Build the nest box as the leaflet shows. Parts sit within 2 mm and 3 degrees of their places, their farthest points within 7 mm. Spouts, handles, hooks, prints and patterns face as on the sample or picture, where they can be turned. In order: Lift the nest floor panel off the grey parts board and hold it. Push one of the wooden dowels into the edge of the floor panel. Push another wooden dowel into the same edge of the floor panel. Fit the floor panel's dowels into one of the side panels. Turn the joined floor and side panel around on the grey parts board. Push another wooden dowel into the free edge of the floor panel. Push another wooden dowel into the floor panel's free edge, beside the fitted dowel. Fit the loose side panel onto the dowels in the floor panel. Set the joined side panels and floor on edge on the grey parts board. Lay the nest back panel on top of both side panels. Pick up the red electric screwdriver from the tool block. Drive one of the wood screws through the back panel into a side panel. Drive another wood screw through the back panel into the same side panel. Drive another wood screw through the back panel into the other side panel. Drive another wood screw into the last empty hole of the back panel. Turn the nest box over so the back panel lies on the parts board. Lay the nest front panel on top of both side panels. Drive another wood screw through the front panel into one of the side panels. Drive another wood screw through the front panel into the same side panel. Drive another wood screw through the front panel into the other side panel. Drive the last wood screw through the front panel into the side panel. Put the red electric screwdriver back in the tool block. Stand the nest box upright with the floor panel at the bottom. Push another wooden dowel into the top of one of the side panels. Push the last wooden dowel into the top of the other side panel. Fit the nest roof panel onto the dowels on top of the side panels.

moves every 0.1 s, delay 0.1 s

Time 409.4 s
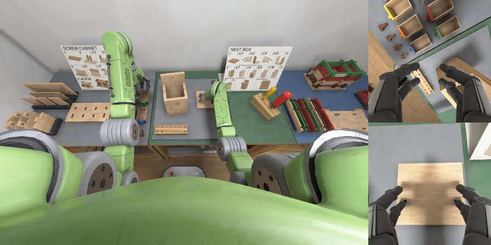C565 R544684384498590544600501502108t518438646i518562647m482563646r482438647e548627279 L442633357501600500549500587039t518528646i518472646m482472647r482528647e448598285 E500565

hold
hold
Rr500499500
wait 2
R500498500499503500500t500495500i500505500m500505500r500495500
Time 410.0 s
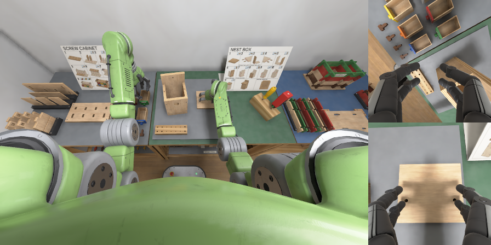C565 R544682383499590544600500502108t518438646i518562647m482563646r482437646e548627279 L442633357501600500549500587039t518528646i518472646m482472647r482528647e448598285 E500565

R498497500498507500500t500489500i500511500m500510500r500490500
R496497500496513500500m500510500r500490500
R494498501495519501500
R493498502494524502500i500502500
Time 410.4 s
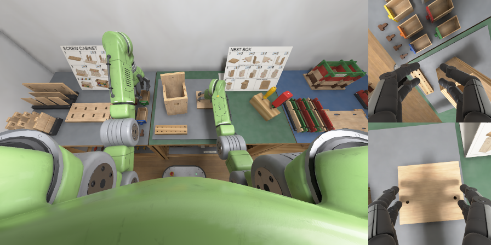C565 R543682384503591540600500491126t518428646i518572647m482572646r482428646e547625281 L442633357501600500549500587039t518528646i518472646m482472647r482528647e448598285 E500565

R492498502492527502500
R492499502492528503500
R492499502493528504500
R493499502493528504500
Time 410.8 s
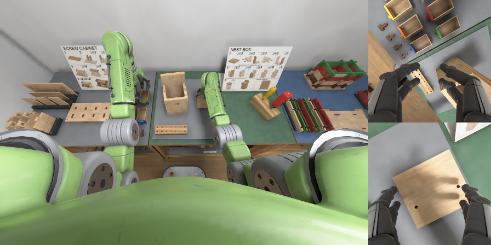C565 R540682385514595527588501453126t518426646i518574646m482574646r482426646e543621291 L442633357501600500549500587039t518528646i518472646m482472647r482528647e448598285 E500565

R493499502494528505500
R493499501495528506500
R493499501495528507500
R494499502496528507500
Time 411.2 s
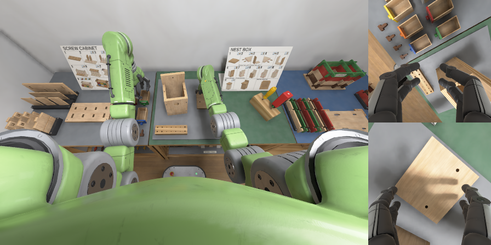C565 R537682385515598512561500421126t518426646i518574646m482574646r482426646e541615301 L442633357501600500549500587039t518528646i518472646m482472647r482528647e448598285 E500565

R494500502497527507500
R494501501497526508500
R495501501498525507500
R496503500499520506500
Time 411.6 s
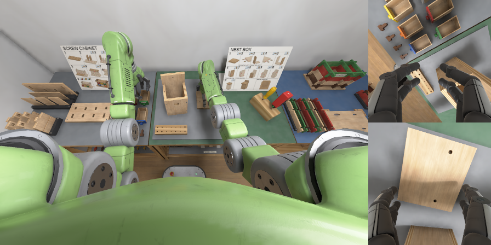C565 R534682386506600501524500403126t518426646i518574646m482574646r482426646e541610309 L442633357501600500549500587039t518528646i518472646m482472647r482528647e448598285 E500565

R497505499500513504500
R499505499501507502500
R500504499500503501500
hold
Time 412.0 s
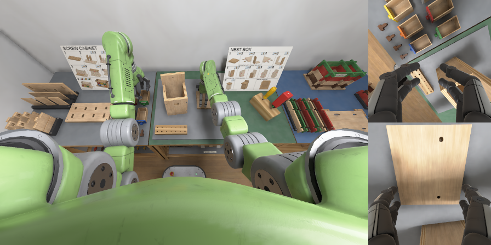C565 R532685387501600500501500400126t518426646i518574646m482574646r482426646e542610310 L442633357501600500549500587039t518528646i518472646m482472647r482528647e448598284 E500565

hold
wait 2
Rt500498500i500501500m500502500r500499500
Rt500491496i500509496m500509497r500491496
Rt500482489i500519490m500519490r500481490
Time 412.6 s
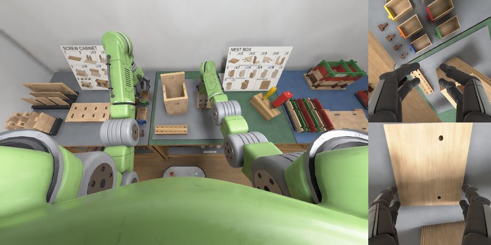C565 R532685387500600499501499400126t518426646i518574646m482574646r482426646e542610311 L442633357501600500549500587039t518528646i518472646m482472647r482528647e448598285 E500565

Rt500477483i500525484m500524485r500475484
Rt500481484i500521485m500520485r500479485
Rt500489490
Rm500506495
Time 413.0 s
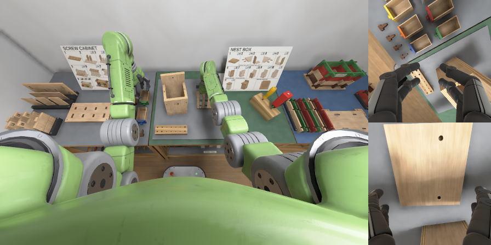C565 R532685387500600499501499400126t518403631i518597633m482597634r482403633e542610311 L442633357501600500549500587039t518528646i518472646m482472647r482528647e448598285 E500565

hold
hold
R500502498t500505505i500494504m500494504r500506504
R500506498501500500500t500505504
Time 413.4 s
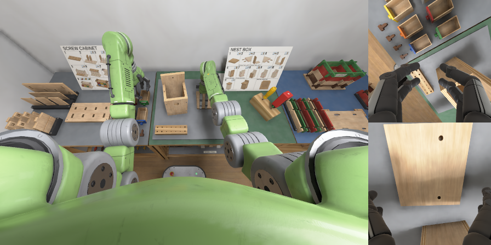C565 R532685387500600499501499400126t518399627i518602629m482603628r482398629e542610311 L442633357501600500549500587039t518528646i518472646m482472647r482528647e448598285 E500565

R500510498i500494504r500506504
R500512498501500500500t500504503i500495502m500495502r500505502
R500511499t500505503i500495503m500496503r500505503
R501508499t500517509i500477512m500477512r500523512
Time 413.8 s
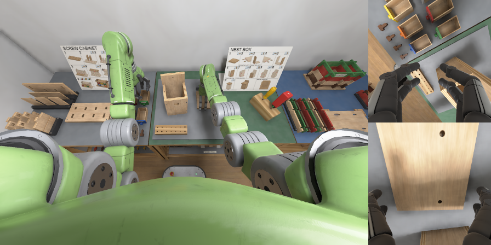C565 R532690386500600500501500400126t518405632i518594634m482595633r482406634e542611311 L442633357501600500549500587039t518528646i518472646m482472647r482528647e448598285 E500565

R501506498t500503502i500494504m500494504r500506504
R500503498t500497499i500504498m500503498r500497498
Rt500491496i500510494m500510494r500490494
R500500499t500496498m500507495r500492495
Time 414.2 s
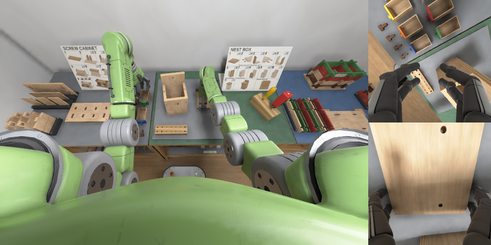C565 R532693386500600500501500400126t518409635i518589637m482589637r482411637e542612311 L442633357501600500549500587039t518528646i518472646m482472647r482528647e448598285 E500565

Ri500503498r500497498
Rm500500499
hold
Ri500499500
Rm500501500
hold
Rt500503503i500498502m500497503r500503502
Rt500505504i500495504m500495503r500505503
